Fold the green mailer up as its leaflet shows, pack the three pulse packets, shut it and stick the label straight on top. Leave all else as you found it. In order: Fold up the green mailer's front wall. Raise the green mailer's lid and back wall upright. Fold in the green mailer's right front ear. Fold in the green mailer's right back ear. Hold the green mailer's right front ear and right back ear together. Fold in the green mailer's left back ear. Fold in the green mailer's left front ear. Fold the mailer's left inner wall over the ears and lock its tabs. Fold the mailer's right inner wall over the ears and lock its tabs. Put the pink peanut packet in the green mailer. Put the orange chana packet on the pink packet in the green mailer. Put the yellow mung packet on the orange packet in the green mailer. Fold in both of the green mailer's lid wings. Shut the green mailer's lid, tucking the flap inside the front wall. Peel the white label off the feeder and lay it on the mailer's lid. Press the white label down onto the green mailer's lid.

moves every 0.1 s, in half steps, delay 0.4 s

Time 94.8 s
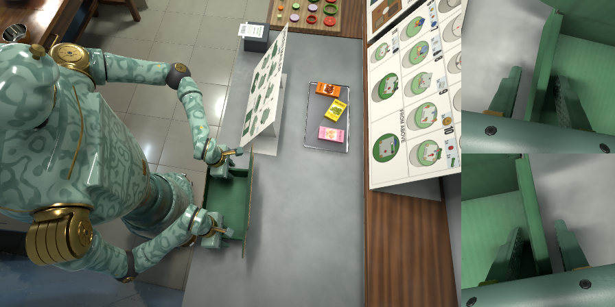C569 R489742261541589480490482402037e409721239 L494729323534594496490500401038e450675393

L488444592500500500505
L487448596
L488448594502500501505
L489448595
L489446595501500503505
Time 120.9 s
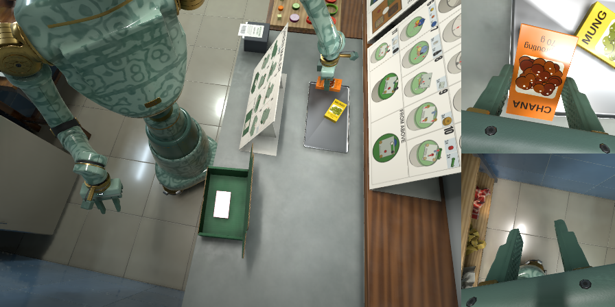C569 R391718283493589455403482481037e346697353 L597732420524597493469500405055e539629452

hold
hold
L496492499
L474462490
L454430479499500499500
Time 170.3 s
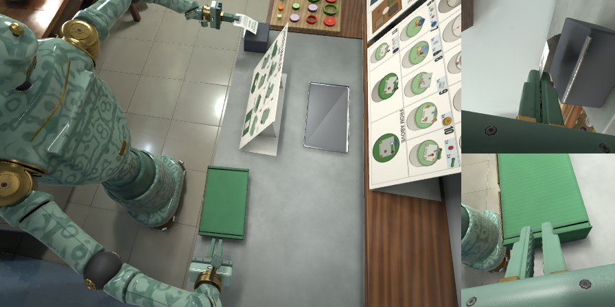C569 R484706258507567574600500490010e411681238 L502714499598510483490599502000e400662480

L498498502
hold
L498498502
hold
hold
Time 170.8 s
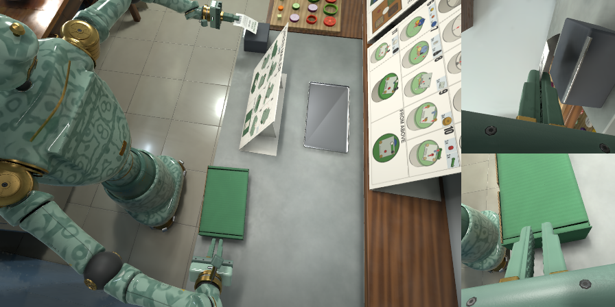C569 R484706258507567574600500490010e411681238 L502713499598510483490599502000e400662480

L483494452
L468488404500498502500
L459482381
L459484379
L463486379
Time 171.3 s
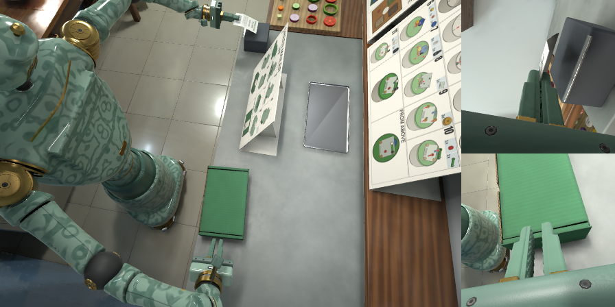C569 R484707258507567574600501490010e411681238 L501713496598510483490599502000e398660481

L465488377500500500500
L467490378
L471492376500500502500
L477494377
L479496377
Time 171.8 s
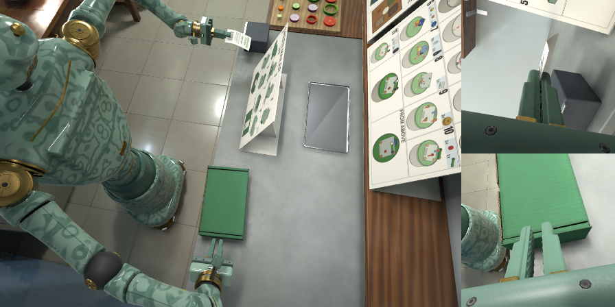C569 R484706258507567574600500490010e411681238 L492710467598511484489599502000e387654483

L481496377500500500500
L481496375
L481498377500498502500e579538472
L479498379e593538460
L481496377
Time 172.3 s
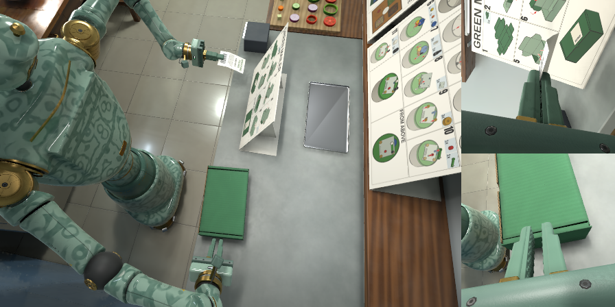C569 R484706258507567574600500490010e411681238 L485708431598513485488599501000e393657482

L481498377
L481498377500498500500
L479496377e587572407
L479496375500498502500e576574396
L481496375e559576388
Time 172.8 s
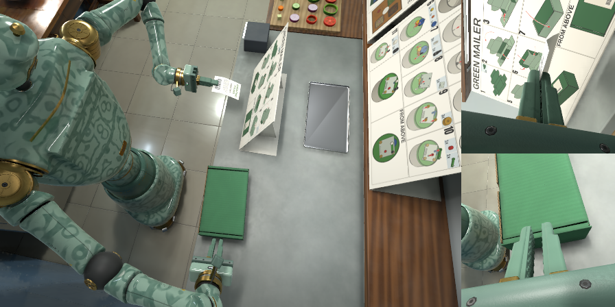C569 R484706258507567574600500490010e411681238 L480708399598514486486599502000e416669471

L481496379e541576382
L481496377500498500500e530572376
L487498376e520562371
L494500375e512546373
L499502377500500500500e508530376
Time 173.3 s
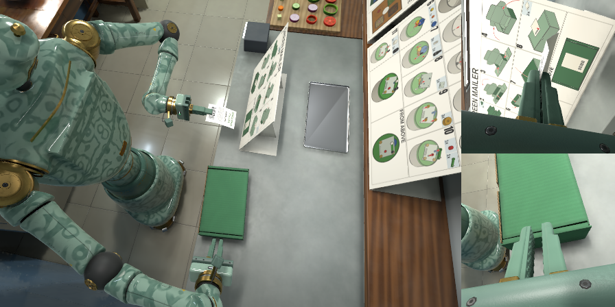C569 R484706258507567574600500490010e411681238 L475708366598515488485599502000e434689443

L505504378500500502500e505516378
L508504376e501504377
L510504376e497492379
L510504376500500500500e491482380
L510504376e485474380
